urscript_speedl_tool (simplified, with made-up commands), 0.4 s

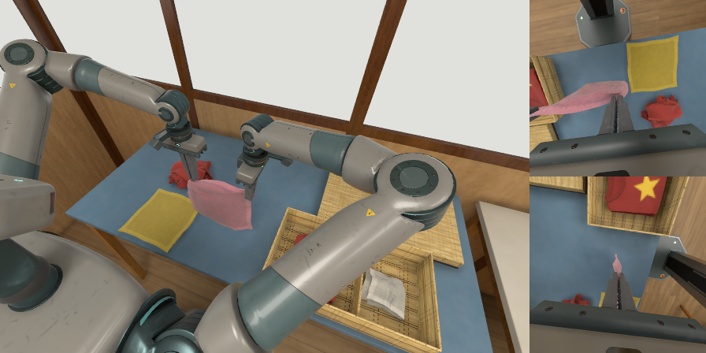R -44 596 487, -13 99 6, -38 1 -93, 3. L -239 588 565, 0 100 0, -93 0 38, 4. Base. Camera 1658, 1 72 69, 100 -1 0

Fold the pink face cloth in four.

right: speedl(in_tool([0.009, -0.032, 0.051, 0.00, 0.00, 0.00]), a=5)
right: rq_move(255)
left: speedl(in_tool([-0.032, 0.005, 0.057, 0.00, 0.00, 0.00]), a=5)
left: rq_move(255)
set_base([0.000, 0.000, 0.000])
